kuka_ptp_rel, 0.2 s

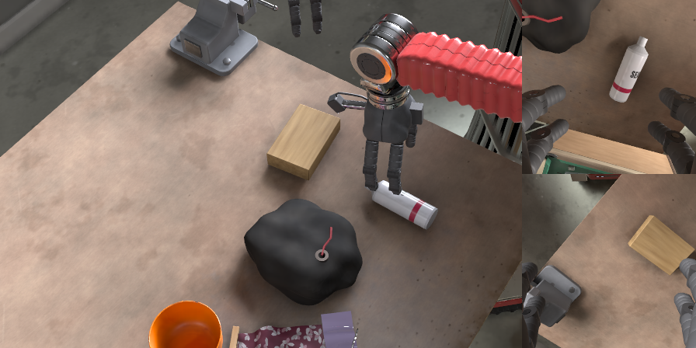R joints 107 10 -88 75 101 -98 -24, 544 9 255, 0 0 -100, 0 100 0, 126, tips 18 -74 147, 18 74 147, -18 74 147, -18 -74 147. L joints 128 58 -124 109 -74 88 -73, 454 340 187, -9 7 -99, -46 -89 -2, 86, tips 18 54 147, 18 -48 147, -18 -48 147, -18 48 147. Torso joints 398. Camera 679 976 1095, -1 -58 -81, -99 14 -8

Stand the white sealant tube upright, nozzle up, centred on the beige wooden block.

R: PTP_REL {A1 0.04, A2 0.03, A3 0.02, A4 0.09, A5 0.02, A6 -0.02, A7 0.06}
L: PTP_REL {A1 -3.49, A2 -3.06, A3 -1.03, A4 1.77, A5 -1.88, A6 -3.45, A7 -2.17}
L: GRIP(88.3)
L: SET_thumb({thumb_x 0.0, thumb_y 5.2, thumb_z -0.7})
L: SET_index({index_x 0.0, index_y -17.1, index_z 0.2})
L: SET_middle({middle_x 0.0, middle_y -17.1, middle_z 0.2})
L: SET_ring({ring_x 0.0, ring_y 18.3, ring_z 0.0})
